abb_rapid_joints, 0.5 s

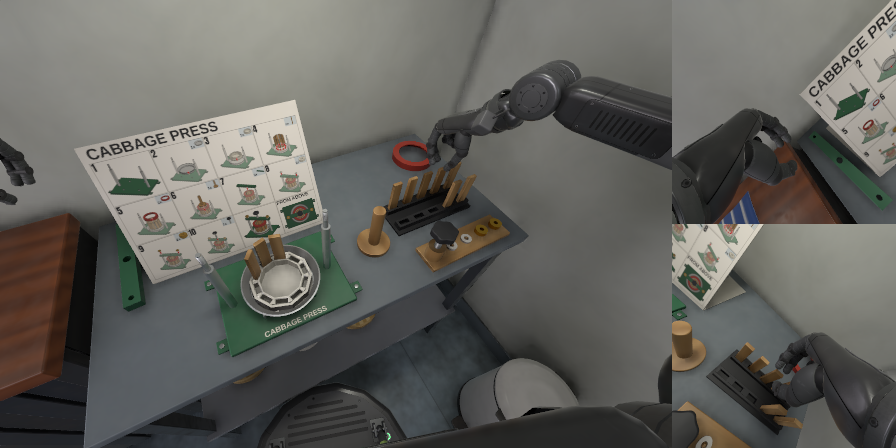R joints 103 66 -102 96 92 -50 3, 533 -323 181, 0 1 -100, 89 45 1, 18, tips 15 30 124, 24 63 126, 6 63 126, -10 40 66, -21 39 59. L joints 108 79 -92 99 79 -69 26, 490 448 256, 0 0 -100, -100 -7 0, 29, tips 15 -25 124, 23 -69 125, 6 -69 125, -10 -40 66, -21 -39 60. Torso joints 287. Base. Head -9 49. Camera 90 -12 571, 61 -10 -78, -16 -99 1
T_ROB_R: MoveAbsJ [102.8,66.1,-101.8,95.7,92.3,-49.9,2.9], vmax, fine, tool0;
T_ROB_R: g_MoveTo 18.3;
T_ROB_R: Set_thumb [14.8,29.9,124.3];
T_ROB_R: Set_index [23.6,63.1,125.6];
T_ROB_R: Set_middle [6.2,63.3,125.6];
T_ROB_R: Set_ring [-9.6,40.2,66.0];
T_ROB_R: Set_little [-21.5,39.1,59.5];
T_ROB_L: MoveAbsJ [107.5,79.1,-91.9,99.5,79.1,-68.6,26.2], vmax, fine, tool0;
T_ROB_L: g_MoveTo 28.7;
T_ROB_L: Set_thumb [15.1,-25.1,124.5];
T_ROB_L: Set_index [23.4,-68.7,125.5];
T_ROB_L: Set_middle [6.4,-68.8,125.2];
T_ROB_L: Set_ring [-9.9,-40.3,66.0];
T_ROB_L: Set_little [-21.5,-39.2,59.8];
Set_torso [287.3];
Set_base [0.0,0.0,0.0];
Set_head [-9.1,49.0];

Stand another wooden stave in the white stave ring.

T_ROB_R: MoveAbsJ [95.7,69.5,-102.4,90.5,87.5,-43.9,6.1], vmax, fine, tool0;
T_ROB_R: Set_thumb [14.8,30.0,124.3];
T_ROB_R: Set_index [23.5,63.1,125.6];
T_ROB_R: Set_ring [-9.6,40.3,66.0];
T_ROB_R: Set_little [-21.0,39.1,58.9];
T_ROB_L: MoveAbsJ [107.0,79.1,-92.3,99.5,78.8,-67.9,26.4], vmax, fine, tool0;
T_ROB_L: g_MoveTo 28.9;
T_ROB_L: Set_thumb [15.3,-25.5,124.5];
T_ROB_L: Set_ring [-9.9,-40.3,65.8];
T_ROB_L: Set_little [-21.3,-39.2,59.8];
Set_torso [291.6];
